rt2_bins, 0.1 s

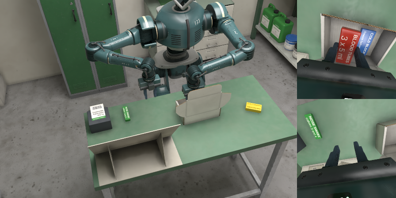R 333 -280 983, 0 0 -100, -1 100 0, 40. L 392 -58 924, -2 0 -100, 2 100 0, 45. Base. Camera 1485 -531 2122, -70 14 -70, 26 96 -6

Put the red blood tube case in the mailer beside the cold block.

0 128 128 128 128 128 128 163 128 127 128 128 128 128 157 128 128 128
